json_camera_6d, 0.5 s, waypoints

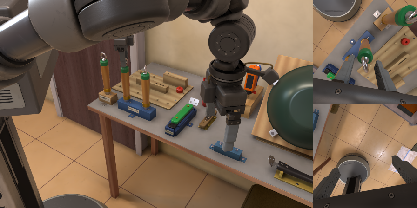R 137 51 633, 0 82 57, 14 56 -81, 110. L -135 -179 1206, 1 82 57, 7 -57 82, 43. Base. Camera 771, 0 -82 -57
{"right": {"position": [0.137, 0.051, 0.633], "rotation": [0.989, -0.084, 0.117, 0.145, 0.562, -0.814], "gripper": 0.110}, "left": {"position": [-0.135, -0.179, 1.206], "rotation": [-0.998, -0.033, 0.062, 0.069, -0.567, 0.821], "gripper": 0.043}, "base": [0.000, 0.000, 0.000]}

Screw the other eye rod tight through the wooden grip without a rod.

{"right": {"position": [0.137, 0.051, 0.633], "rotation": [0.989, -0.084, 0.117, 0.145, 0.562, -0.814], "gripper": 0.110}, "left": {"position": [-0.135, -0.179, 1.206], "rotation": [-0.998, -0.033, 0.061, 0.069, -0.567, 0.821], "gripper": 0.000}, "base": [0.000, 0.000, 0.000]}
